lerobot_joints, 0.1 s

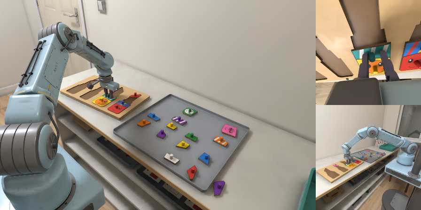R joints -50 65 -25 70 13 60 -5, 566 391 37, 0 -1 -100, 15 -99 1, 26. Torso joints 517. Base. Camera -11 -458 637, 64 54 -55, 66 -75 4
{"j1.pos": -50.3, "j2.pos": 65.0, "j3.pos": -24.9, "j4.pos": 70.4, "j5.pos": 13.2, "j6.pos": 59.6, "j7.pos": -4.9, "grip.pos": 36, "t1.pos": 517.3, "forward.pos": 0.0, "left.pos": 0.0, "turn_left.pos": 0.0}

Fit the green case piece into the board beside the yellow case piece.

{"j1.pos": -50.6, "j2.pos": 63.6, "j3.pos": -25.2, "j4.pos": 70.7, "j5.pos": 12.3, "j6.pos": 60.8, "j7.pos": -4.9, "grip.pos": 36, "t1.pos": 517.5, "forward.pos": 0.0, "left.pos": 0.0, "turn_left.pos": 0.0}
